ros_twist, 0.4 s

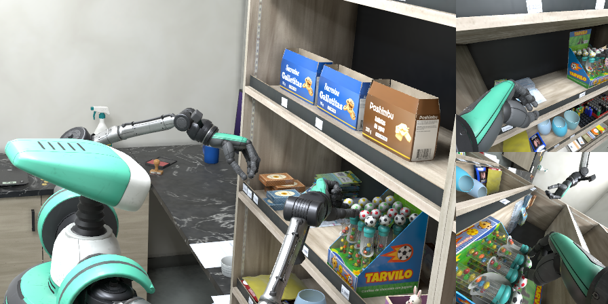R 562 -183 169, 97 12 -21, -12 99 -3, 15, tips 15 26 124, 15 68 125, 6 44 74, -10 40 66, -21 39 59. L 472 196 124, 20 -56 -81, -95 10 -30, 5, tips 15 -37 125, 21 -57 125, 4 -57 125, -13 -57 122, -28 -60 109. Base. Camera -201 -1465 745, 33 89 -30, 94 -33 5

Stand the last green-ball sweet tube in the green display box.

right_twist: {linear: {x: -0.085, y: 0.002, z: 0.045}, angular: {x: 0.02, y: 0.04, z: -0.11}}
right_gripper: {position: 0.017}
right_thumb: {thumb_x: 0.000, thumb_y: -0.005, thumb_z: 0.000}
right_index: {index_x: -0.002, index_y: 0.005, index_z: 0.000}
right_middle: {middle_x: 0.000, middle_y: 0.000, middle_z: 0.000}
right_ring: {ring_x: 0.000, ring_y: 0.000, ring_z: 0.000}
right_little: {little_x: 0.000, little_y: 0.000, little_z: 0.000}
left_twist: {linear: {x: 0.000, y: 0.000, z: 0.000}, angular: {x: 0.00, y: 0.00, z: 0.00}}
left_gripper: {position: 0.005}
left_thumb: {thumb_x: 0.000, thumb_y: 0.000, thumb_z: 0.000}
left_index: {index_x: 0.000, index_y: 0.000, index_z: 0.000}
left_middle: {middle_x: 0.000, middle_y: 0.000, middle_z: 0.000}
left_ring: {ring_x: 0.000, ring_y: 0.000, ring_z: 0.000}
left_little: {little_x: 0.000, little_y: 0.000, little_z: 0.000}
cmd_vel: {linear: {x: 0.000, y: 0.000}, angular: {z: 0.000}}
